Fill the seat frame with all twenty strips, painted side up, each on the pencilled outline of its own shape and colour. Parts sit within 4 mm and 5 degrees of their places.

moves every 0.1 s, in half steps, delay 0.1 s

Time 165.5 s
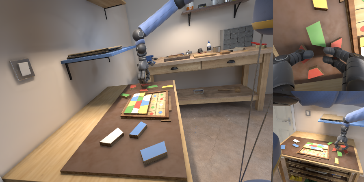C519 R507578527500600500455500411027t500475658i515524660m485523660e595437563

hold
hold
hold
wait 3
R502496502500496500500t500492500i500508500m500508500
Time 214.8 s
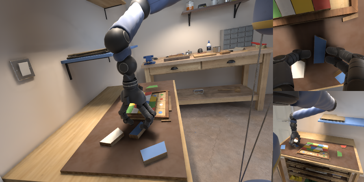C519 R489584385500600500586500448042t500467659i515531660m485531660e515455481

R504516494
R502516496
R502510498
hold
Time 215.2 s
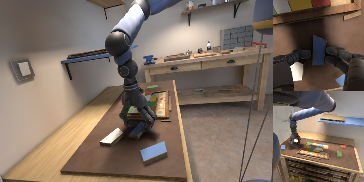C519 R489588385500600500586500448042t500467659i515531660m485531660e515457480

hold
hold
Rt500509499i500492500m500492500
Rt500502499i500499500m500499500
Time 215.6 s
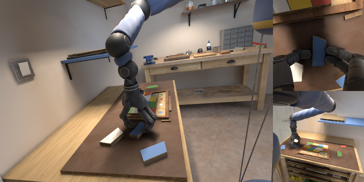C519 R489588385500600500586500448039t500469659i515530660m485530660e515457480

Rt500503499i500498500m500498500
Rt500498500
Rt500501499i500497499m500497499
Rt500503499i500495499m500495499
Rt500505500i500495500m500495500
Rt500500501i500501501m500501501
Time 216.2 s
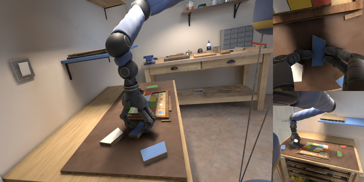C519 R489588385500600500586500448032t500471658i515526659m485526659e515457480

Rt500502500i500499500m500499500
Rt500504497i500497498m500497498
Rt500502498i500498499m500498499
Rt500504498i500497499m500497499
hold
R502496498t500505498i500496499m500496499
R502492498t500506498
